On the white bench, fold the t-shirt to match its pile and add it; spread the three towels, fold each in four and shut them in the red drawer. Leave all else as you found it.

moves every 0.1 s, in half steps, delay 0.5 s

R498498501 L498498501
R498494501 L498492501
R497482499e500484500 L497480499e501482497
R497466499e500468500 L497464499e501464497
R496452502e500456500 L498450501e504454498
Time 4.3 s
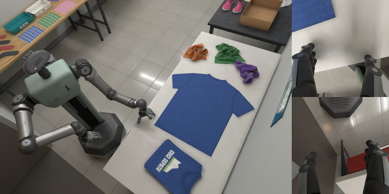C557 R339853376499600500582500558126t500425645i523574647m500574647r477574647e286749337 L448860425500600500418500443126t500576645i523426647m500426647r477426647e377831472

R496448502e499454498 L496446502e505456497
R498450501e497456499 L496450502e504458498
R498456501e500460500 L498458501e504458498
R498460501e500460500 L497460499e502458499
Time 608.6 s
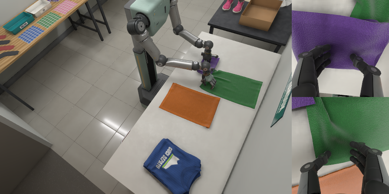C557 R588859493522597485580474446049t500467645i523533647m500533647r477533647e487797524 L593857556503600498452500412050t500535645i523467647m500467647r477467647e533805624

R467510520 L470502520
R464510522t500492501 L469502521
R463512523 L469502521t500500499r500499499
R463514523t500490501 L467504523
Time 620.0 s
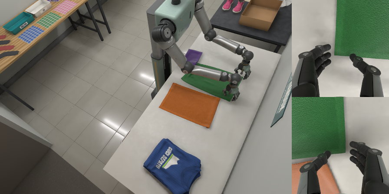C557 R625856458502600499582498443051t500465645i523533647m500533647r477533647e541792495 L662856510501600499418501557049t500534645i523467647m500467646r477467647e599790576

L498498501
hold
hold
hold
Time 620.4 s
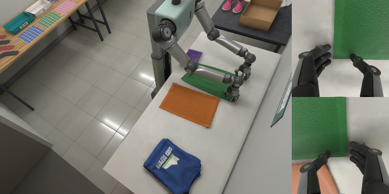C557 R625860458496600503582505443051t500465645i523533647m500533647r477533647e545788493 L662860511496600503418495557049t500534645i523467647m500467646r477467647e603787574

R497500499
R497502499 L497500502
R498502501 L497502502
R497502502
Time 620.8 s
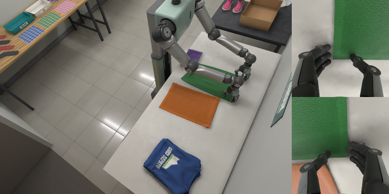C557 R625860458496600503582505443051t500465645i523533647m500533647r477533647e545788493 L662860510495600503418494557049t500534645i523467647m500467646r477467647e603786573

R497504502
R497504502 L498500501
R498504501
L498500501
Ri500501500
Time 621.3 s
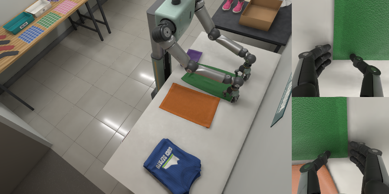C557 R625860458496600503582505443051t500465645i523533647m500533647r477533647e545788493 L662860511495600503418494557049t500534645i523467647m500467646r477467647e603787573

hold
hold
R495504503t500504500i500497500m500497500r500497500 L497500502t500496500i500504500m500503500r500504500
R493504505t500505500i500495500m500495500r500495500 L493500505t500495500i500505500m500505500r500505500
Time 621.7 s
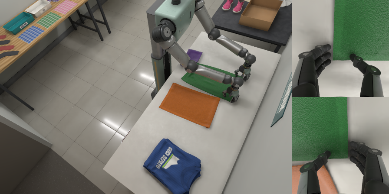C557 R625861458496600502582504443050t500465645i523532647m500533647r477533646e545788493 L662860510496600503418495557049t500534645i523467647m500467646r477467647e603786573

R492504506t500505500 L492500506t500495500r500506500
R489502505t500505500i500495500m500495500r500495500 L492500506t500495500i500505500m500505500r500506500
R489502505t500505500i500495500m500495500r500495500 L492500506t500495500i500505500m500505500r500506500
R490504507t500505500i500495500m500495500r500495500 L492502506t500495500i500505500m500505500r500506500
R490504507t500505500i500495500m500495500r500496500 L492502506t500495500i500505500m500505500r500506500
R489504505t500505500i500495500m500495500r500496500 L492502506t500495500i500505500m500505500r500506500
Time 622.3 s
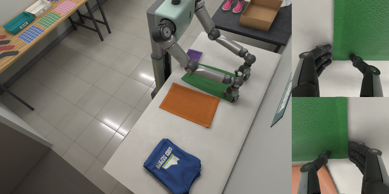C557 R624861458496600502582504443044t500468645i523529647m500530646r477530646e544789494 L661861511496600503418495557043t500531645i523471647m500471647r477471647e602787574

R489504505t500505500i500495500m500495500r500496500 L492502506t500495500i500505500m500505500r500506500
R490504507t500505500i500495500m500495500r500496500 L492500506t500495500i500505500m500505500r500506500
R490504507t500505500i500495500m500495500r500496500 L492502506t500495500i500505500m500505500r500506500
R489504505t500505500i500495500m500496500r500496500 L492502506t500496500i500505500m500505500r500506500
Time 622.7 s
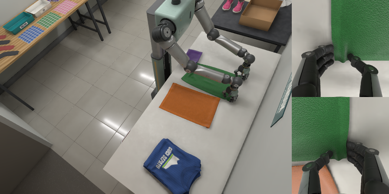C557 R623861459496600503582504443035t500472645i523524647m500525646r477525646e543790494 L660861512496600503418495557033t500527645i523475647m500476647r477477647e601788575

R489504505t500504500i500495500m500496500r500496500 L492502506t500496500i500505500m500505500r500506500
R491504504t500504500i500495500m500496500r500496500 L492502506t500496501i500505500m500505500r500506500
R493504505t500504500i500495500m500496500r500496500 L493500505t500497501i500505500m500505500r500506500
Ri500495500m500495500r500496500 L495502503t500497501i500505500m500505500r500506500
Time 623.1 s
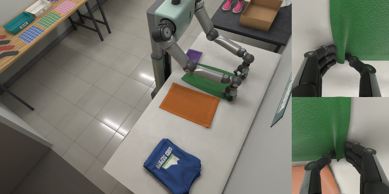C557 R622861460496600503582505443024t500478645i523519647m500520646r477521646e542791495 L659861513496600503418495557022t500521645i523480647m500481647r477484647e600790576

R494504502t500503500i500495500m500495500r500496500 Lt500496500i500505500m500506499r500506499
Rt500504501i500495500m500495500r500496501 Lt500495500i500505500m500507499r500507499
R496506501i500495500m500495500r500496501 Lt500499500i500506500m500503499
Rt500504500i500494500m500495500r500495500 Li500506500
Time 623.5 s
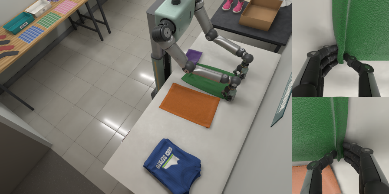C557 R621861461496600503582505443015t500483644i523514647m500516646r477516646e540792496 L658861513496600503418494557012t500515644i523486647m500486647r477490647e599791576

Rt500499500i500494500m500494500r500494500 L498504501i500506500
R498506501i500494499m500493499r500494499 L498502501i500507499
Rm500493499r500494499 Lt500495498i500504498m500505498r500502499
R495504503m500493499r500494500 Lt500486494i500508496m500510496r500506497
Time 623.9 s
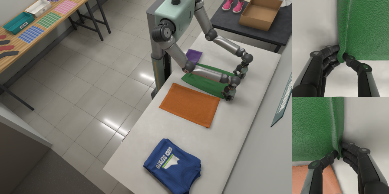C557 R620861461496600503582505443008t500486645i523508647m500512647r477512647e540792496 L658860514496600503418495557011t500514645i523491647m500486648r477497647e599791576

Rm500493499r500495500 Lt500478489i500511494m500515494r500511495
Rt500502500i500499500m500497499r500500499 Lt500476488i500512494m500516494r500511495
Rt500511496i500494498m500493497r500496498 L498502501
Rt500520491i500490495m500488494r500492495 Lt500482490
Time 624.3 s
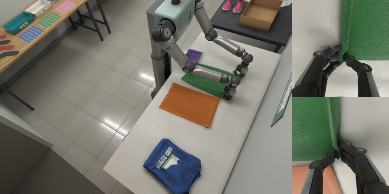C557 R621861461496600503582505443006t500485645i523503647m500508648r477507647e541792496 L658861513496600503418494557011t500514645i523495648m500486648r477499646e599791576

R496506501t500526487i500487493m500484492r500489494 Lm500517493
hold
R497504499i500491495r500494497
Rt500523488m500484493
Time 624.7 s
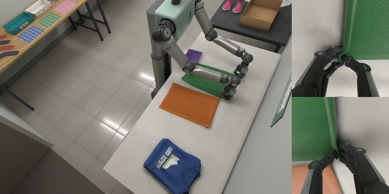C557 R621861461496600503582505443005t500484645i523502647m500507648r477503646e540792496 L658861513496600503418494557004t500508642i523499645m500486648r477507643e598791576

R496500501 L497498502499500498500
R492490503498500497500 L493490505497500495500
R488480503495500493500 L491478508495500493500
R484470509494500492500 L488468511494500492500
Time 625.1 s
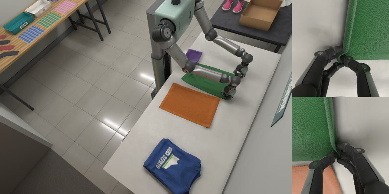C557 R621861461496600503582505443003t500487645i523497645m500507647r477496642e540792496 L657861513496600503418495557004t500507642i523499645m500486648r477509642e598791576

R482464510493502490500 L483466511492500491500
R481462511492502491500 L482464512492500491500
R479462512492500491500 L481462515492500488500t500483491
R477460513492500488500 L480460516492500488500
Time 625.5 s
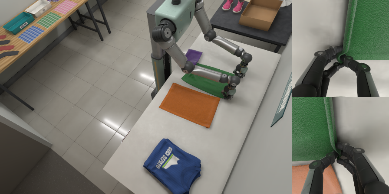C557 R619859462499600501582501443003t500487644i523497645m500508648r477495642e537795497 L656858514499600501418499557004t500507642i523499645m500486648r477510642e595794579

R474458515492500488500 L474460518492500488500
R468458517492500488500 L470458520492500488500
R466462518492500488500 L467460523492502488500
R468466520492500488500 L469466521493502490500
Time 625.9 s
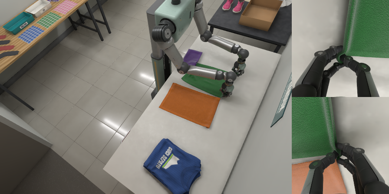C557 R616851464506600495581493442003t500487644i523497645m500508648r477495642e529799500 L653851516507600495418508557004t500507642i523499645m500485648r477510642e588799585

R468472520492500491500 L469472521493500490500
R469478519493500490500 L470478520493500490500
R471480518493500490500 L473482521492500491500
R474484515494500492500i500491495 L476484519493500493500
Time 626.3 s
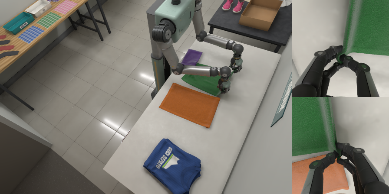C557 R610842468516598489580480443003t500488644i523497645m500508648r477495642e518804503 L647842521516598488420520557003t500506642i523499645m500485648r477510642e580804592

R479490512497500495500 L479488515495500493500
R487496506498500497500
hold
hold
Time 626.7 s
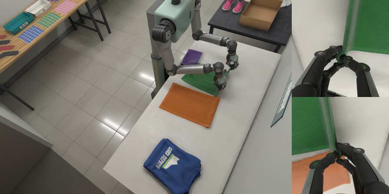C557 R604837473523596484578472445003t500489644i523497645m500509648r477494642e507806503 L641837525523596483422529555003t500506642i523499645m500485648r477510642e574806601

L501500502
hold
B494500500
B483500500
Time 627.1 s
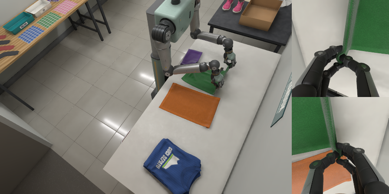C557 R602836474525595482577469445003t500489644i523497645m500509648r477493642e502807503 L639836526526595482422531555003t500506642i523499645m500485648r477510642e572807605

B469500500
B456500500
B446501501
B439501501
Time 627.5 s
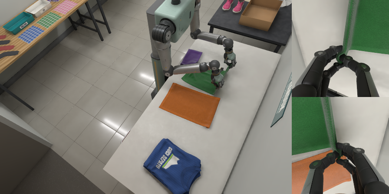C557 R602837474525595482578469445003t500489644i523497645m500509648r477493642e502807504 L639836526525595482422531555003t500506642i523499645m500485648r477510642e571807605

B438501501
B441500500
B447500500
B455500500
